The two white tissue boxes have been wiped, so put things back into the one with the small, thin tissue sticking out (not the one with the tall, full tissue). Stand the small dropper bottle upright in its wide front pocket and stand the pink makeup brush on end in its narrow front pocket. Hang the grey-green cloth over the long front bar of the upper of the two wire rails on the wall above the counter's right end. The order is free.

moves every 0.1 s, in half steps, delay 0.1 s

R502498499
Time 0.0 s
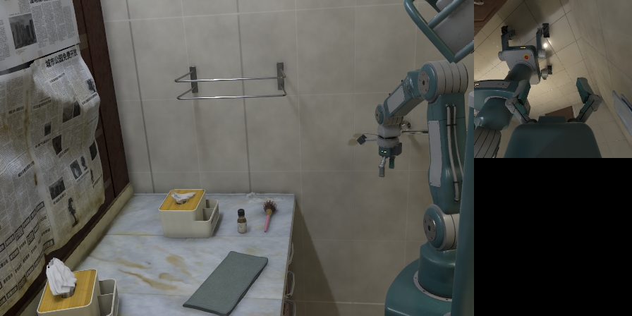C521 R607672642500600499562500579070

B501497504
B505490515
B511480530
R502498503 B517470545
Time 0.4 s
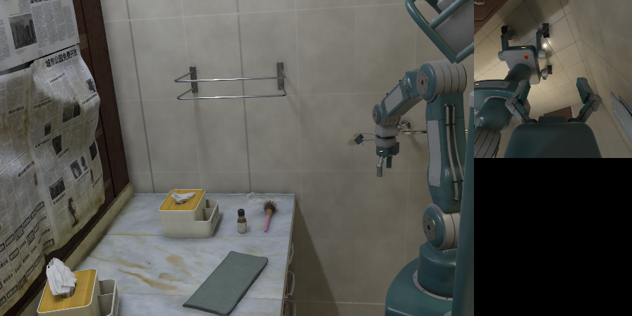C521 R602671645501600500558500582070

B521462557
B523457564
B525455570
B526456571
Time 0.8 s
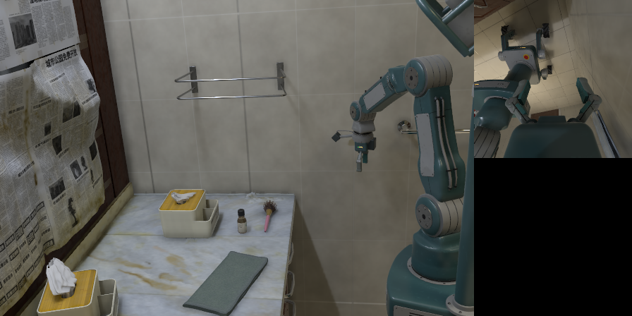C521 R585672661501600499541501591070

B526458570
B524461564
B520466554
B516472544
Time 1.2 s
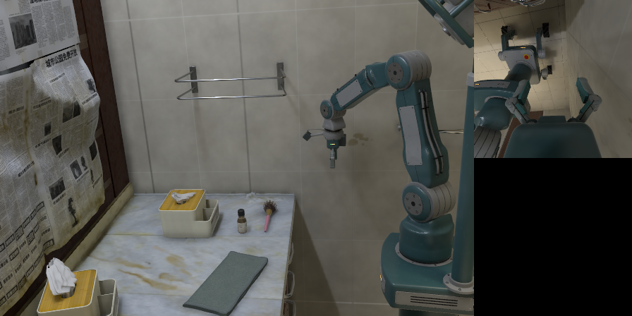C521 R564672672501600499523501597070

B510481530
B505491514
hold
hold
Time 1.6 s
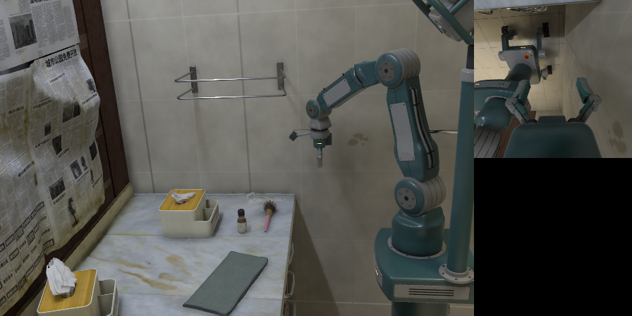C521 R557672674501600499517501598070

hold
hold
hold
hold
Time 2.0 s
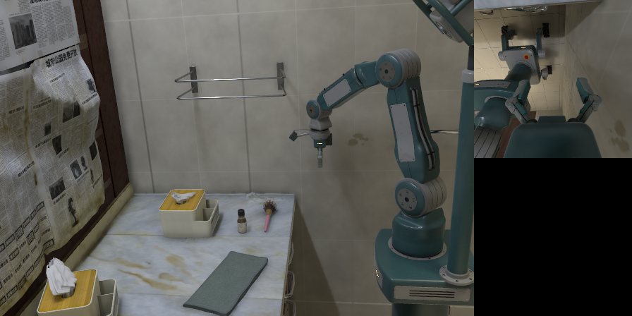C521 R557671673501600499518500598070

hold
hold
hold
R483502492
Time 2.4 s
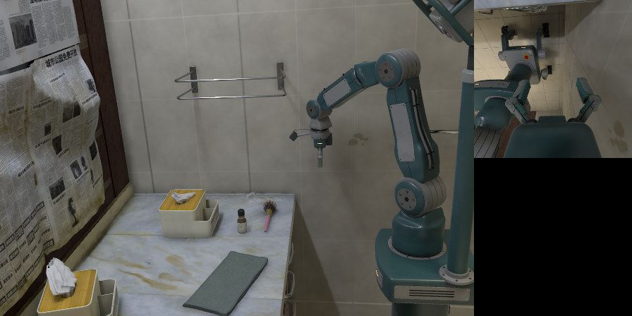C521 R557671673501600499518501598070

R462506484500500500496
R437510473
R418514466500500500494
R410516464501502502500
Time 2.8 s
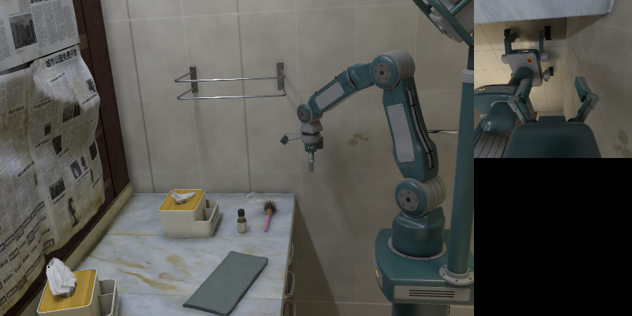C521 R544674668501600499518500598064

R409518463
R409518463
R409518463498500501495
R409516463
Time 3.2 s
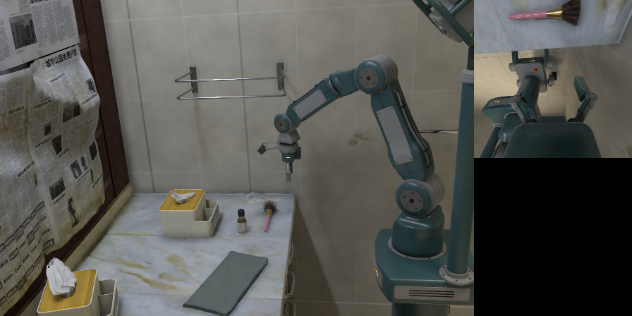C521 R526678661501600500519500598062

R408516461501500502497
R409516463
R409518463499502503497
R411516463
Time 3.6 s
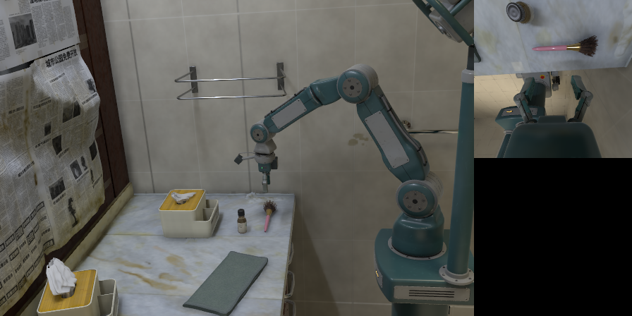C521 R506683653501600500519500598055

R415514466
R434512473
R456508482
R479500492
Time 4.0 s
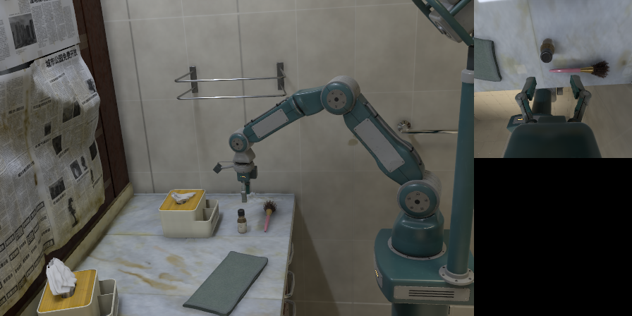C521 R488687646501600500519500598053

R495498496
hold
hold
hold
hold
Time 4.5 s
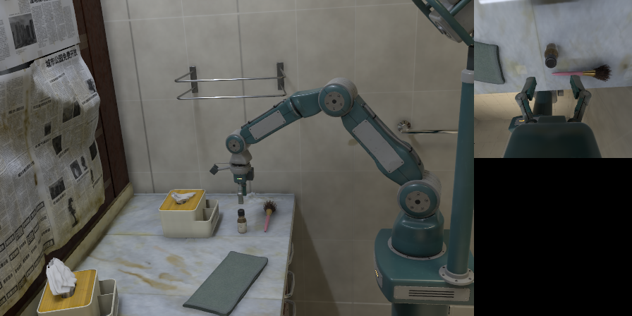C521 R487687645500600500519500598053

R504496502
R504494502
R504494502
hold
hold
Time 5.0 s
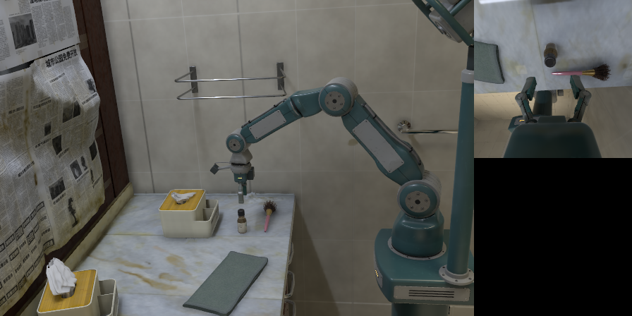C521 R487686646500600500519500598053

R499516498500500500493
R495536496500500500486
R494546494500498500500
R495546496500498500494
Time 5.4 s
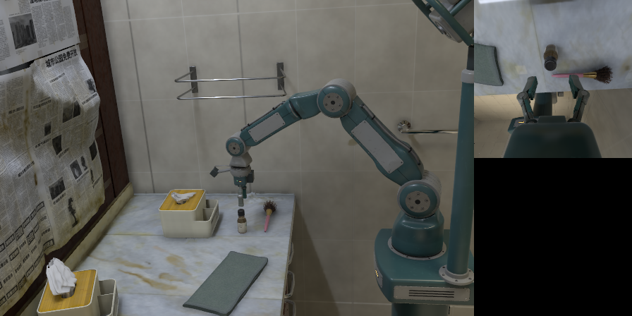C521 R487692645500600500519500598040

R498534497
R499520498
R500506500501500502500
hold
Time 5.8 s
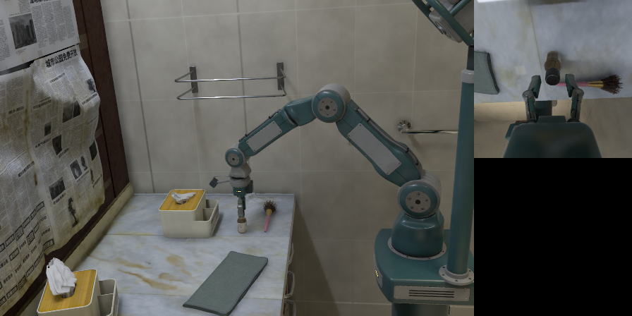C521 R486698645501600500519500598039

hold
R502498499500500500461
hold
hold
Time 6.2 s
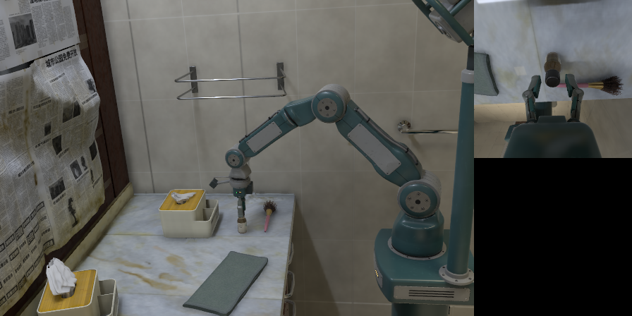C521 R486699645500600500519500598038

R503496501
R503494501
R503478501
R502458499
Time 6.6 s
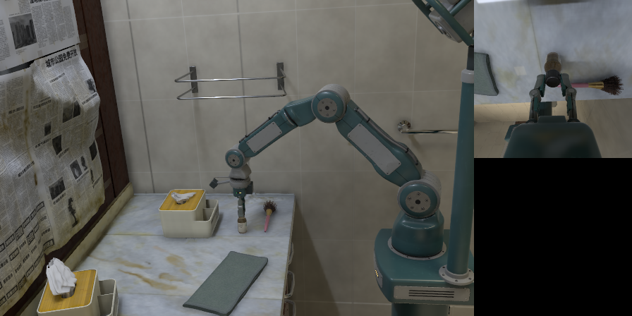C521 R486699645500600500519500598023

R502432499
R498414501
R483416503
R461432505
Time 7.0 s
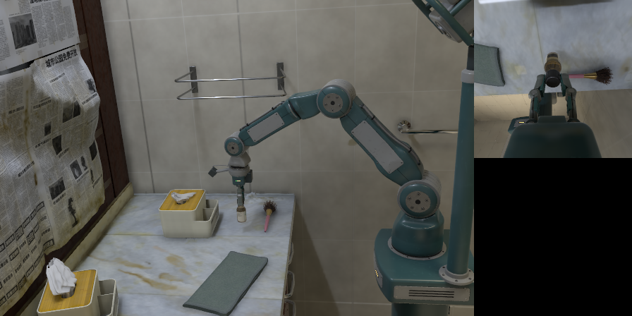C521 R485686645500600500519500598023

R435464509
R416490512
R410502514
R414500513
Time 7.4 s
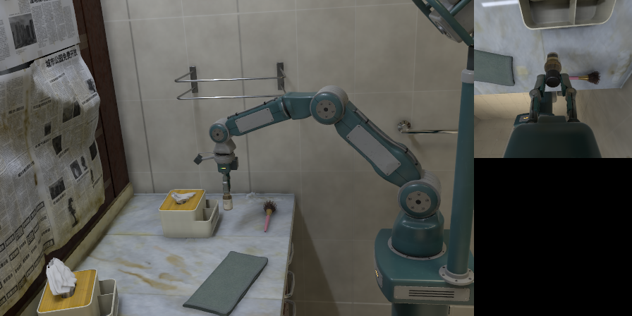C521 R472677647501600500519500598023

R435500509
R455500507
R477498505
hold
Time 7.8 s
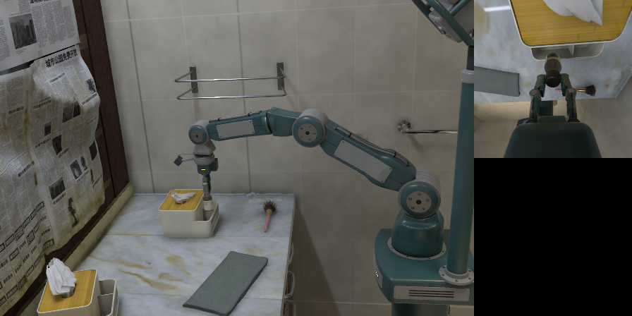C521 R456678649500600500519500598023

hold
hold
R502518499
R502542499500498500500
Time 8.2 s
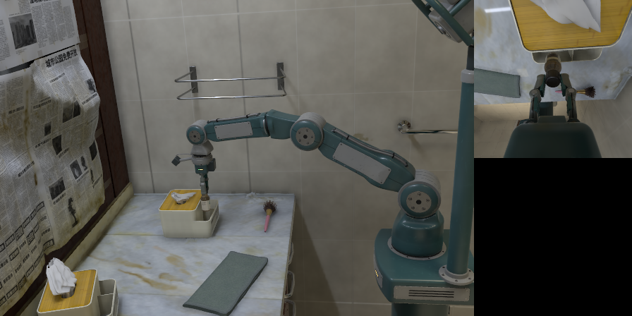C521 R456678649500600500519500598023

R499560498
R497564499
R500556500500498500500
R502542499
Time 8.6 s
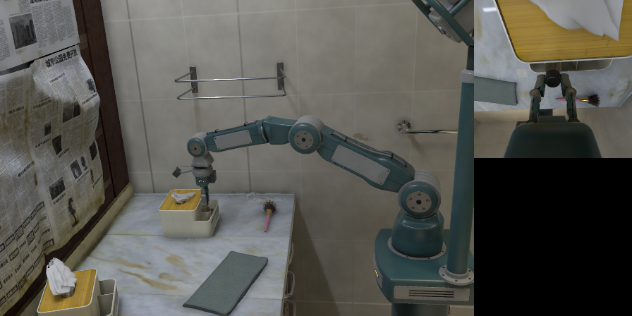C521 R455692649501600500518500598023

R500526500
R502518499
R503506501
hold
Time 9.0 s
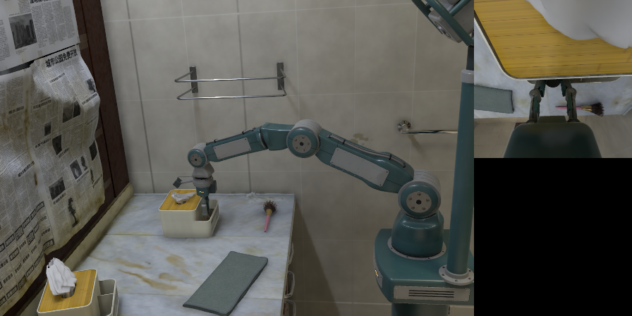C521 R455698649501600500517500599023

hold
hold
R503498501500500500519
hold
hold
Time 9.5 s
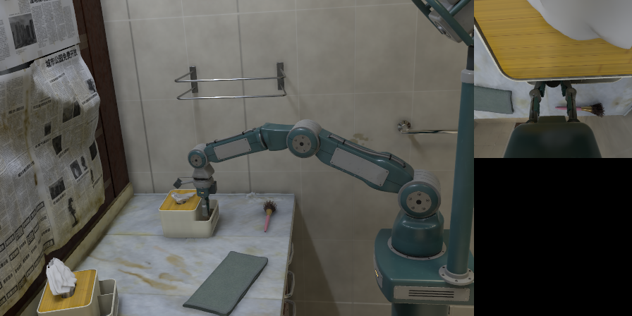C521 R455698649500600500517500599023

R502496499
hold
hold
R503486501
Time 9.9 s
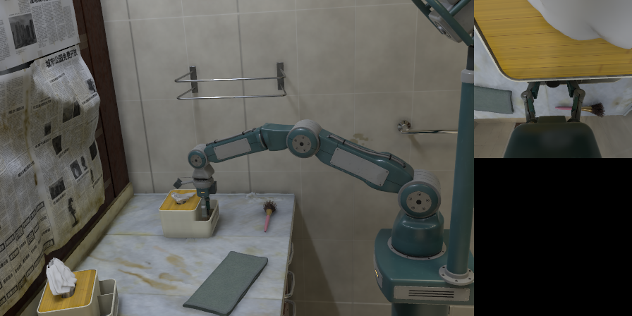C521 R455698649501600500517500599042

R503466501
R508454502497506499500
R521458503492514495500
R533472508489522493500
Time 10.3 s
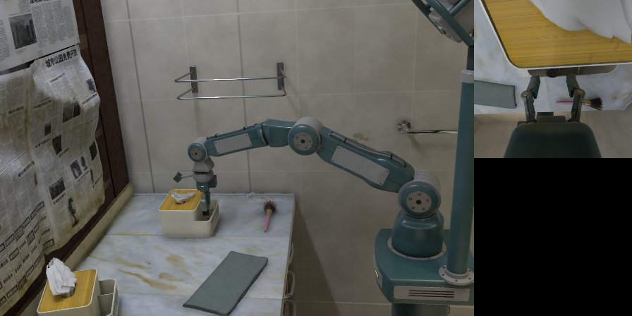C521 R457691649502600498522502598042

R539492509488528491500
R541506510484532489500
R542508511484532489500
R541506510485532491500
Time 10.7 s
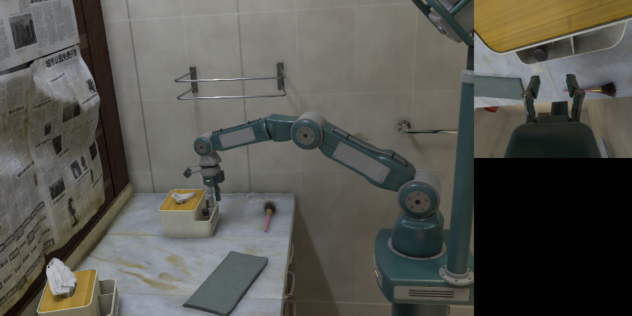C521 R465691652507599486544510589042

R541506510485532491500
R541508510484530489500
R542508511484530489500
R540508511485530491500
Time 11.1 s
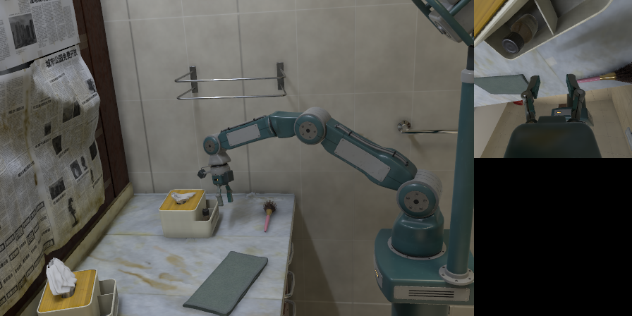C521 R473693653510596474562515577042

R540506511486532490500
R541506510485532488500
R540508508484532489500
R541510510485532491497
